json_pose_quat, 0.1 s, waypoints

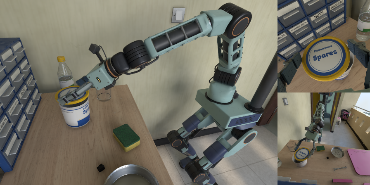R 789 56 1039, 77 -34 -55, -41 -91 -1, 116. Camera 701 582 1343, -26 -81 -53, -96 28 4
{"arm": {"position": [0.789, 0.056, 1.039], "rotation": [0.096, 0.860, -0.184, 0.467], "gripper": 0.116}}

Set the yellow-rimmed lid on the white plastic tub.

{"arm": {"position": [0.792, 0.034, 1.026], "rotation": [0.097, 0.859, -0.186, 0.467], "gripper": 0.109}}
